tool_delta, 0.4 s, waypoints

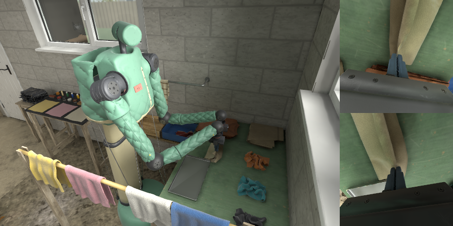R 294 1093 1194, 4 100 -2, 92 -5 -40, 2. L 355 1096 1346, 5 100 -2, -92 5 40, 2. Base. Camera 1974, -3 53 85, 100 6 0

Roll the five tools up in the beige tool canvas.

R500516513500500500501 L500486512496500500501 B500500500
